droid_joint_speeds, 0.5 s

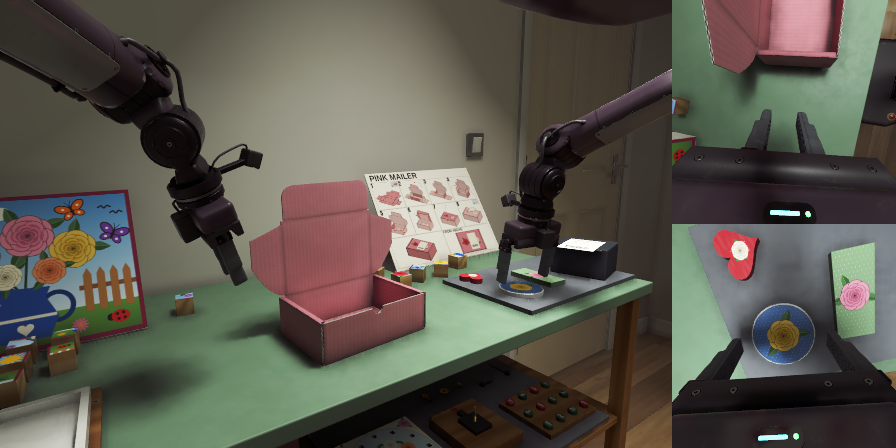R joints 10 58 -35 80 -51 -28 92, 426 -420 53, 17 -3 -99, -18 -98 0, 106. L joints 33 53 -51 96 -62 -18 23, 476 198 160, 18 -33 -93, -98 -6 -17, 31. Torso joints 916. Base. Camera -93 346 323, 85 -49 -17, -50 -86 -3

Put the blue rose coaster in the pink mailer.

[0.02, -0.10, -0.06, -0.16, 0.12, 0.01, -0.13, 0.04, 0.00, 0.00, 0.00, 0.00, 0.00, 0.00, 0.00, 0.72, 0.000, 0.000, 0.000, 0.000]
